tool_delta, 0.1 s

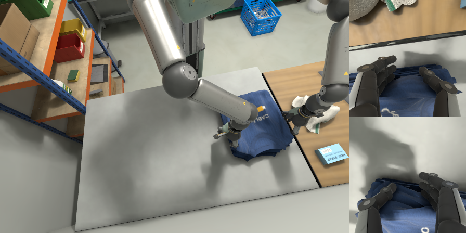R 196 844 257, -2 100 -1, -40 0 92, 49, tips 0 -34 145, 23 33 147, 0 33 147, -23 37 147. L 510 839 315, 0 100 0, -5 0 -100, 49, tips 0 34 145, 23 -33 147, 0 -33 147, -23 -37 147. Base. Camera 1709, -9 90 42, 99 10 0

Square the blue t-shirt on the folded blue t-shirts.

R489498493500498501501t500500500i500500500m500500500r500495499 L488503495500499499501t500500500i500500500m500500500r500506499 B500500500
